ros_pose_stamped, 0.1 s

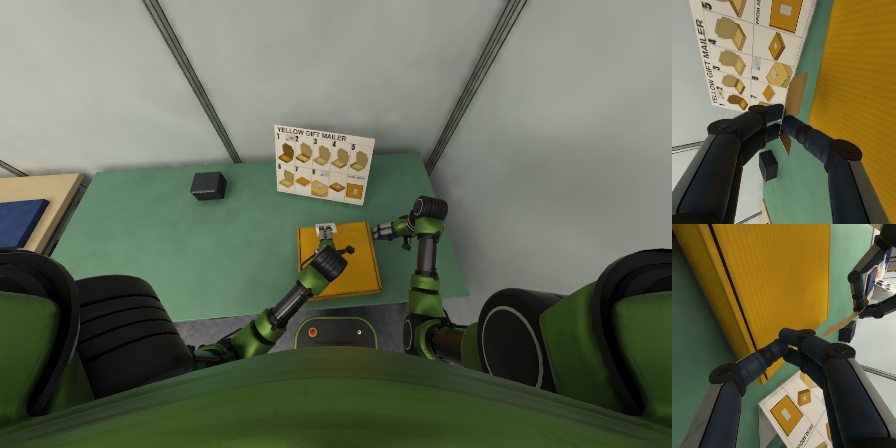R 446 -148 135, 1 78 -63, 1 63 78, 0, tips 0 -4 144, 12 4 146, -12 5 146. L 446 38 171, 89 11 -45, -44 -5 -89, 0, tips 0 6 143, 12 -7 146, -12 -7 146. Base. Head 0 62. Camera 97 -1 893, 47 0 -88, 0 -100 0
right_pose: {position: {x: 0.4457, y: -0.1479, z: 0.1351}, orientation: {x: 0.006, y: 0.903, z: 0.429, w: 0.004}}
right_gripper: {position: 0.0000}
right_thumb: {thumb_x: 0.0000, thumb_y: -0.0045, thumb_z: 0.1441}
right_index: {index_x: 0.0115, index_y: 0.0036, index_z: 0.1459}
right_middle: {middle_x: -0.0115, middle_y: 0.0046, middle_z: 0.1459}
left_pose: {position: {x: 0.4462, y: 0.0379, z: 0.1714}, orientation: {x: -0.635, y: 0.567, z: -0.348, w: 0.394}}
left_gripper: {position: 0.0000}
left_thumb: {thumb_x: 0.0000, thumb_y: 0.0056, thumb_z: 0.1431}
left_index: {index_x: 0.0115, index_y: -0.0066, index_z: 0.1457}
left_middle: {middle_x: -0.0115, middle_y: -0.0069, middle_z: 0.1460}
base: {forward: 0.0000, left: 0.0000, turn_left: 0.000}
head: {pan: -0.001, tilt: 1.081}

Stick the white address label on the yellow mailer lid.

right_pose: {position: {x: 0.4485, y: -0.1373, z: 0.1334}, orientation: {x: -0.005, y: 0.905, z: 0.426, w: -0.002}}
right_thumb: {thumb_x: 0.0000, thumb_y: -0.0038, thumb_z: 0.1436}
right_index: {index_x: 0.0115, index_y: 0.0024, index_z: 0.1457}
right_middle: {middle_x: -0.0115, middle_y: 0.0048, middle_z: 0.1461}
left_pose: {position: {x: 0.4101, y: 0.0015, z: 0.1677}, orientation: {x: -0.639, y: 0.569, z: -0.345, w: 0.386}}
left_thumb: {thumb_x: 0.0000, thumb_y: 0.0003, thumb_z: 0.1411}
left_index: {index_x: 0.0115, index_y: -0.0008, index_z: 0.1429}
left_middle: {middle_x: -0.0115, middle_y: 0.0002, middle_z: 0.1430}
base: {forward: -0.0002, left: 0.0000, turn_left: 0.000}
